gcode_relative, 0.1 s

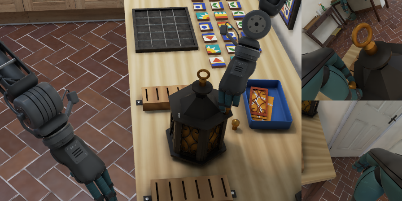R 264 -260 1005, 1 0 -100, 98 17 1, 96, tips 15 -12 123, 21 106 124, 4 106 125, -13 107 122. L 277 165 995, 0 0 -100, -36 93 0, 7, tips 20 -31 124, 16 -63 125, 7 -43 67, -10 -42 58. Base. Camera 733 -498 1752, -55 47 -69, 65 76 0

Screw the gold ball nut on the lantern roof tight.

T2 G91 G1 X-0.4 Y0.3 Z0.7 A0.0 B0.1 C-0.8 S0.0
